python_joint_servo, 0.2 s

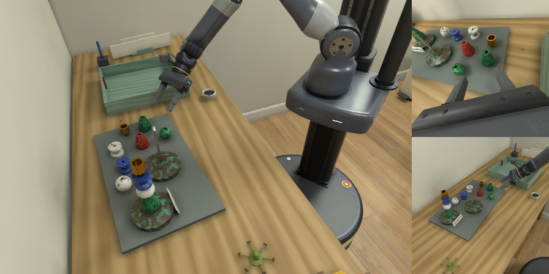R joints 64 56 85 80 44 53, 438 -435 84, 77 -3 -63, -3 -100 0, 62. Torso joints 541. Base. Camera 982 221 663, -57 -49 -66, -61 79 -6
arm.servo_j([1.125, 0.979, 1.478, 1.395, 0.770, 0.930])
arm.gripper.move(0.062)
torso.move(0.541)
base.move(0.000, 0.000, 0.000)

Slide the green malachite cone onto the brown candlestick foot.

arm.servo_j([1.099, 1.016, 1.429, 1.426, 0.747, 0.947])
